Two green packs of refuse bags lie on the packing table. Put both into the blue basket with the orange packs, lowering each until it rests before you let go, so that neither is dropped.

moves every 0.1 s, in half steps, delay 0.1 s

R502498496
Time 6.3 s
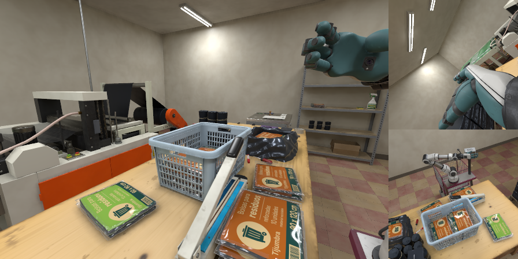C513 R556483305460499408409490540096t515488623i521606624m504606625r487607622e686496385

R500498496
R497498496
R491496495504502500500
R486494497506504501500
R479494498507506499500
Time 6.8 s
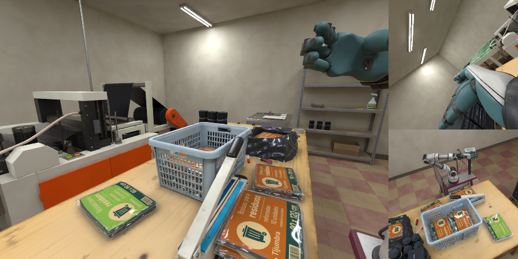C513 R555483305459501409409490541096t515488623i521606624m504606625r487607622e685494384

R471494499507508499500
R465492498512510499500
R458492498513512500500
R451492499514514498500
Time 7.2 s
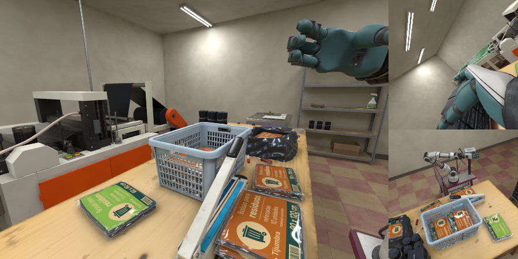C513 R548482306454507412412487545096t515488623i521606624m504606625r487607622e682487376

R444496500516514499500
R438496502519514499500
R429500506520516497500
R422502507520518497500
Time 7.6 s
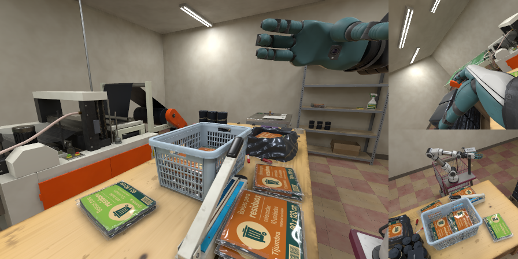C513 R538482307447516417416483551096t515488623i521606624m504606625r487607622e678480367

R416508510522518496500
R413512516522518496500
R406518521523518494500
R402524524526518493500
